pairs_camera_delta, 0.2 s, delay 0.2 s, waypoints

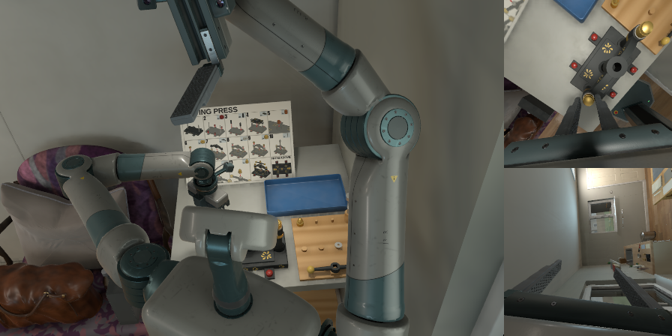R -91 -112 464, -16 59 -79, 29 79 54, 128. L -118 182 1490, 8 75 66, 74 40 -54, 35. Base. Camera 2119, -7 -75 -66

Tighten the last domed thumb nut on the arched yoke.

R: position x=+0 y=+0 z=+0 rotation rx=+0.2 ry=-0.7 rz=-0.4 | L: position x=+0 y=+0 z=+0 rotation rx=-4.7 ry=-45.4 rz=-39.8 | base forward=+0 left=+0 turn_left=+0.0
